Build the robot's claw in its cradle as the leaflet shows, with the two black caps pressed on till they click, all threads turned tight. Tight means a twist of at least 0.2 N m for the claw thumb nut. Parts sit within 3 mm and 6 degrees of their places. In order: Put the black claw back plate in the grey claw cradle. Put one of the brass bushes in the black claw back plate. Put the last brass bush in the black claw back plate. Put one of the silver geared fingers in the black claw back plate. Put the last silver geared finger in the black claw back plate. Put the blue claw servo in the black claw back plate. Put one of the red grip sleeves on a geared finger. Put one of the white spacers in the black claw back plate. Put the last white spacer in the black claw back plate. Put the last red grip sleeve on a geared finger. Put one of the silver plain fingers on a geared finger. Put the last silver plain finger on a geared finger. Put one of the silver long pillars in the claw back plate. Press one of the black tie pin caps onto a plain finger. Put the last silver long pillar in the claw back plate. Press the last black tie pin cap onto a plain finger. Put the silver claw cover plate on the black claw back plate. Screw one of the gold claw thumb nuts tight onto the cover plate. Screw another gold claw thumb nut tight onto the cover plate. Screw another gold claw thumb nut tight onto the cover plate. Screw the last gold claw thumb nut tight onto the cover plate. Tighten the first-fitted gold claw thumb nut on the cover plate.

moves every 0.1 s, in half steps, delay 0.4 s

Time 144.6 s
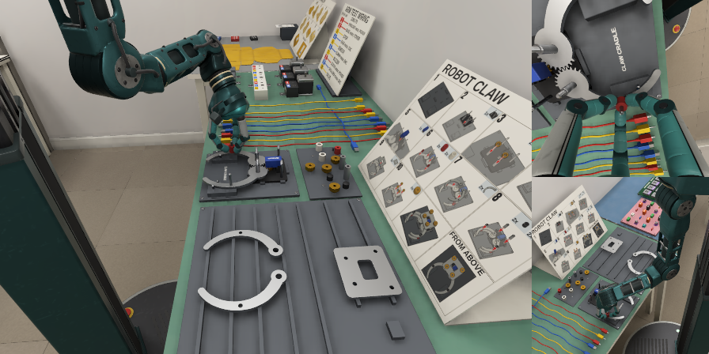C536 R472606426500600500426500568017t500484652i516509652m486508652e430541379

R500486500
R500474500t500498500i501501500m498501500
R501462498
R507454500500498500500
R525464503500496500500
R546480508500496500500
R570494512500494500500
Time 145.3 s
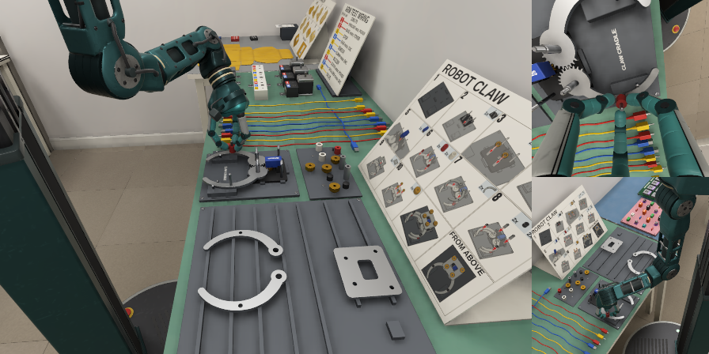C536 R472603426500600500426500568021t500481652i517510652m484509652e430541379

R584500516500492500500
R593500514500490500500
R596500514501490498500
R597500515500490497500
R594502515500490497500
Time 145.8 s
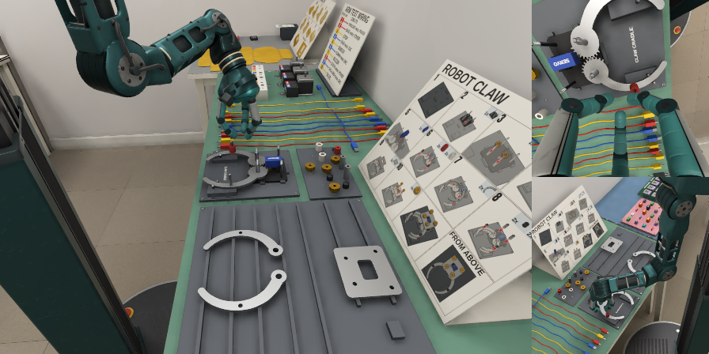C536 R481596427500600500424500565024t500480652i518510652m482510652e433541383

R594508515501490498500
R594520515501490498500
R592532516498490499500
R581540513498492499500
R562536509501494498500
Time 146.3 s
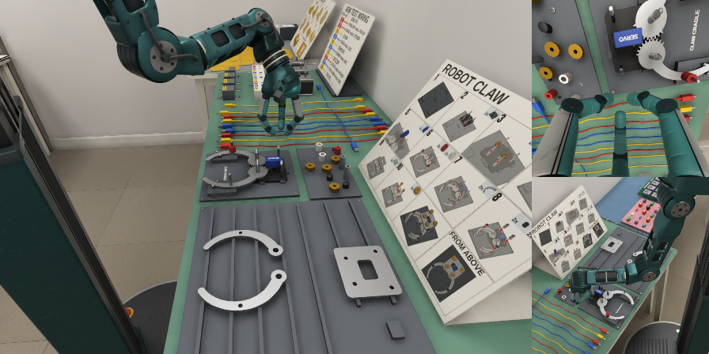C536 R506596431499600500419500558024t500479652i518510652m482510652e445538394

R540528506
R519514504501498498500
R504504501
hold
hold
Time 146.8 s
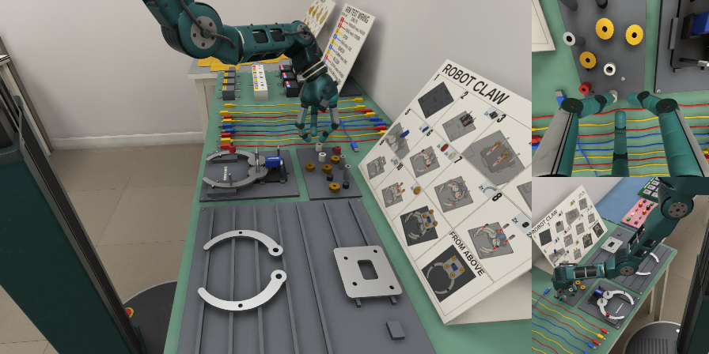C536 R528604434499600500414499552024t500479652i518510652m482510652e463531404

hold
R500506500
R500510500
R500512500
R500512500
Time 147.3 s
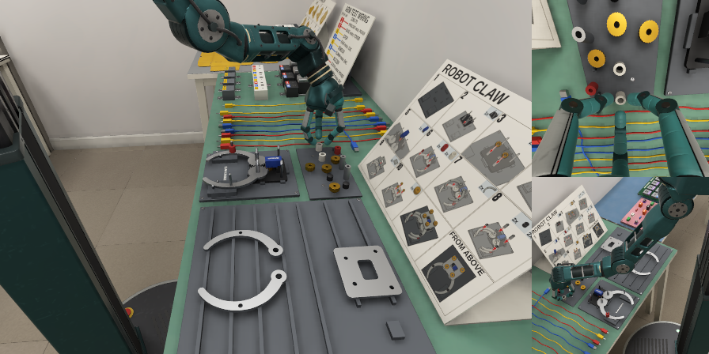C536 R530606434499600500414500551024t500479652i518510652m482510652e465529405

R500512500
R500510500
R500508500
R502508501
hold
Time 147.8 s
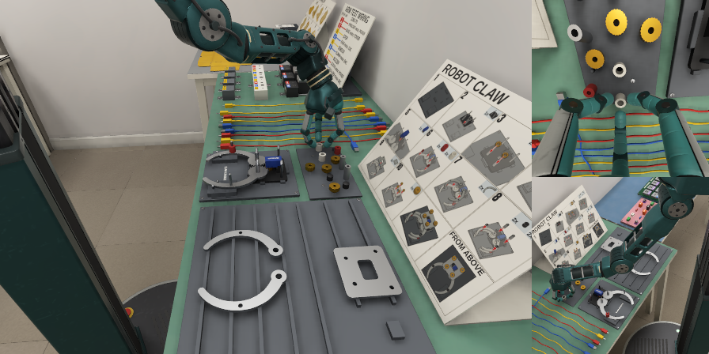C536 R530608434499600500414500551024t500479652i518510652m482510652e466529406

R500502500
Rt500502500i499500500m501499500
Rt500505500i496498500m504498500
Rt500505500
Rt500505500i496498500m504498500
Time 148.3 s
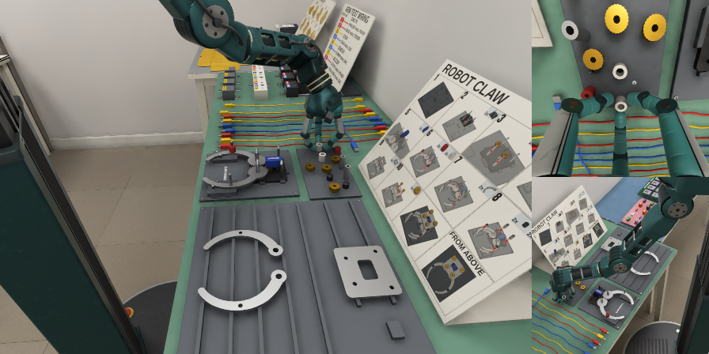C536 R530611434500600500414500551024t500479652i518510652m482510652e467528407

Rt500505500i496498500m504497500
Rt500501500i500500501m505497500
Rt500503498i496498498m504498498
Rt500506496i492495495m507496495
Rm507496495
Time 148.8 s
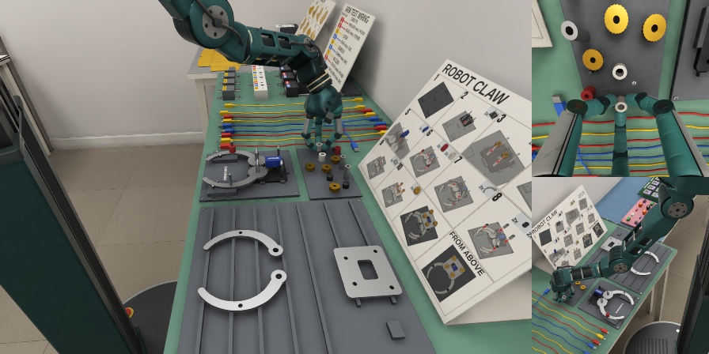C536 R530611434500600500414500551015t500485653i514508652m486508653e467528406

hold
Rt500505498
hold
hold
R498482499
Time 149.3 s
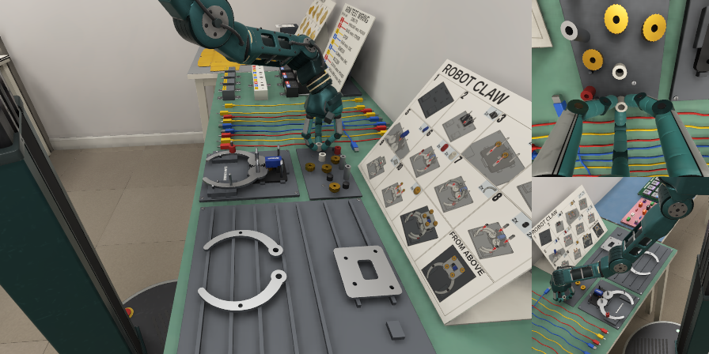C536 R530611434500600500414500551013t500486652i514508652m487507652e467528406

R492460497500498500500
R472440488500496500500
R447432475500494500500
R427438465500492500500t500506497i491494495m508496496
R413454461500490500500t500507496i490494494m509495495
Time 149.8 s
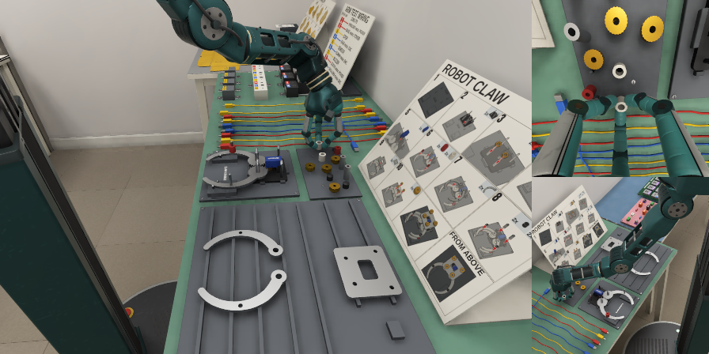C536 R530608434500600500414500551013t500486652i514508652m487507652e466528406

R408476457499488502500i489493494m510495495
R408494457499488502500t500507497m510495495
R410502458499490502500m510495495
R412502458499490502500m510495495
R423504463499490502500
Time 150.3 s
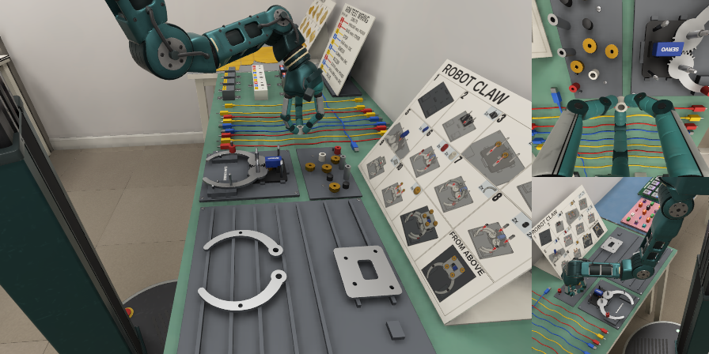C536 R514593427501600501411501545012t500487651i513508652m488507652e449538394

R439506472500492500500
R463510483
R485514494
R498510499500500503500
R500504500
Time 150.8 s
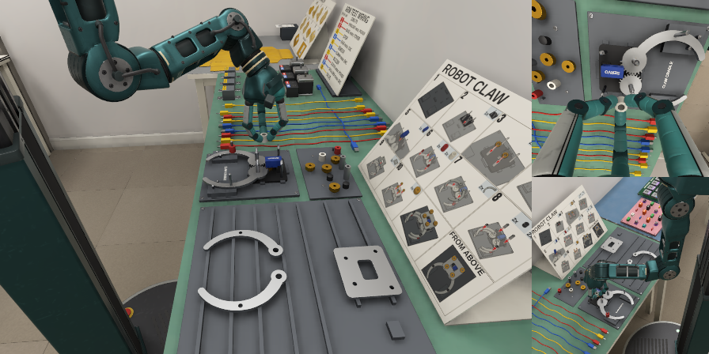C536 R491594416501600500407501536012t500486652i513508652m488507652e429541378

hold
hold
R500506500499500502500
R502510501
R503512502
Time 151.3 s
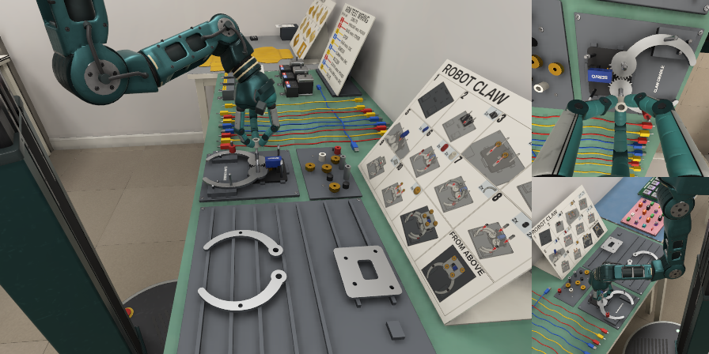C536 R488596415500600500406500535012t500486652i513508652m488507652e425541374

R502512501
R500514500
R500512500
R500510500
R500508500
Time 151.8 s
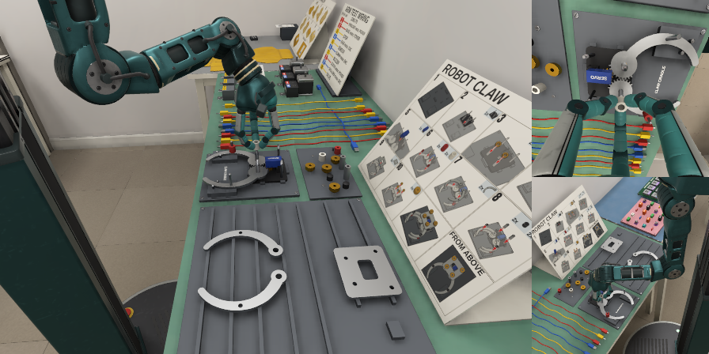C536 R488598415499600500406499535012t500486652i513508652m488507652e426541375

R500508500
R500508500
R500512500
R500516500
R500518500
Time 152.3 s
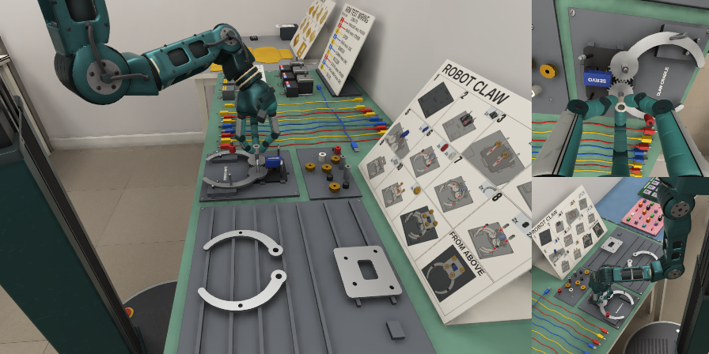C536 R488601415499600500406499535012t500486652i513508652m488507652e426541375

R500518500
R500514500
R500510500i490493494m510496495
hold
Ri490493494m510496495
